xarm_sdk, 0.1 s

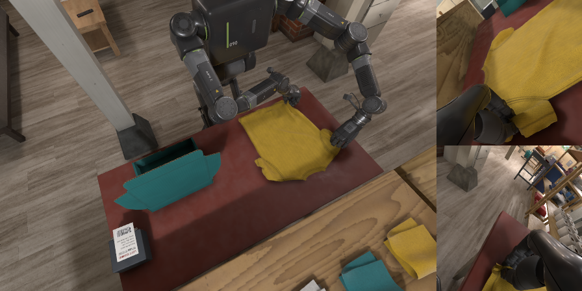R 235 200 18, 0 0 -100, 7 100 0, 0, tips 15 39 125, 20 52 126, 3 50 125, -13 47 122, -28 49 109. L 535 250 17, 0 2 -100, -18 98 2, 0, tips 15 -38 125, 21 -52 126, 4 -50 125, -12 -47 122, -28 -49 109. Base. Camera 774 -422 932, -45 18 -88, 44 90 -5
right.set_servo_cartesian([235.4, 199.7, 18.0, 179.9, -0.1, 175.7])
right.set_gripper_position(0)
right.move_thumb(14.8, 39.1, 124.9)
right.move_index(20.4, 51.7, 125.9)
right.move_middle(2.8, 50.0, 125.4)
right.move_ring(-12.7, 46.8, 121.9)
right.move_little(-27.9, 49.0, 109.1)
left.set_servo_cartesian([535.2, 249.5, 16.6, 179.1, 0.1, -169.9])
left.set_gripper_position(0)
left.move_thumb(15.0, -38.1, 125.2)
left.move_index(21.5, -51.8, 126.1)
left.move_middle(4.1, -50.5, 125.3)
left.move_ring(-12.5, -47.0, 122.0)
left.move_little(-28.0, -49.4, 109.4)
base.move(0.0, 0.0, 0.0)

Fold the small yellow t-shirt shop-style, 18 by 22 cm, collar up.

right.set_servo_cartesian([235.3, 199.2, 18.4, 179.9, -0.1, 175.7])
right.move_thumb(20.0, 76.4, 105.3)
right.move_index(19.1, 31.1, 116.0)
right.move_middle(4.8, 39.7, 119.5)
right.move_ring(-12.7, 47.4, 121.8)
right.move_little(-27.8, 49.2, 109.1)
left.set_servo_cartesian([535.4, 248.4, 18.7, 179.1, 0.0, -169.9])
left.move_thumb(20.1, -76.1, 105.5)
left.move_index(18.5, -29.9, 116.0)
left.move_middle(4.8, -41.3, 120.1)
left.move_ring(-12.5, -47.5, 122.0)
left.move_little(-27.8, -50.1, 109.4)
base.move(0.0, -0.1, 0.0)
